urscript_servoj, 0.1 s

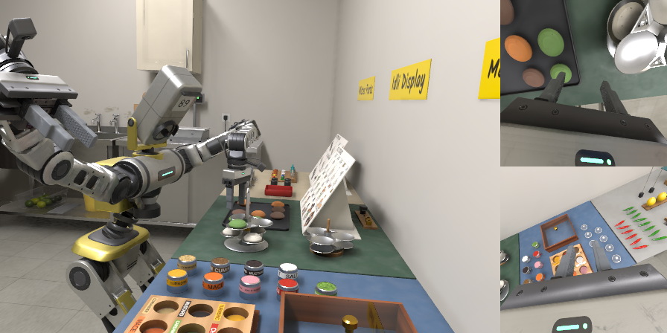R joints 158 70 -92 31 -99 96 -36, 352 -703 379, 83 -7 -56, -9 -100 0, 32. L joints 119 27 -97 114 -64 86 71, 340 56 92, 0 -1 -100, -22 -98 0, 66. Torso joints 271. Base. Camera 720 -1134 441, -27 95 -17, 96 28 4
servoj([2.7638, 1.2156, -1.6096, 0.5492, -1.7279, 1.6739, -0.6346]) # right
rq_move(180) # right
servoj([2.0687, 0.4791, -1.6966, 1.9879, -1.1253, 1.4924, 1.2472]) # left
rq_move(101) # left
set_torso([0.271])
set_base([0.000, 0.000, 0.0000])

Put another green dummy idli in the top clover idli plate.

servoj([2.7644, 1.2100, -1.6097, 0.5397, -1.7291, 1.6736, -0.6385]) # right
servoj([2.0444, 0.5695, -1.6886, 2.0663, -1.1547, 1.5051, 1.0950]) # left
set_base([0.000, 0.000, 0.0003])
